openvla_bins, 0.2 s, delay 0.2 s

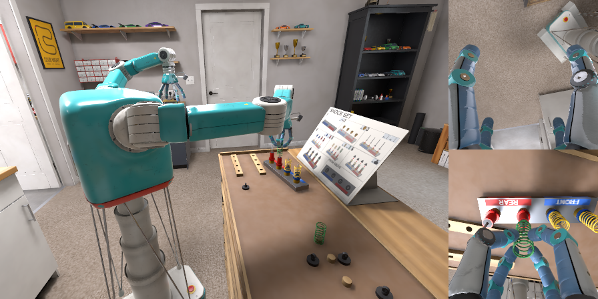R 243 -23 891, 4 93 37, -46 34 -82, 21, tips 0 -16 122, 17 0 122, 0 17 122, -17 0 122. L -287 -283 1128, 3 93 36, 61 27 -74, 126, tips 0 73 123, 73 0 123, 0 -73 123, -73 0 123. Base. Camera 1327, -4 -93 -37

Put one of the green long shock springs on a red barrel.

128 131 129 128 128 128 11 128 128 128 128 128 128 128 128 128 128 128 128 128 128 128 128 128 128 255 128 128 128 128 128 128 128 128 128 128 128 128 128 128 128
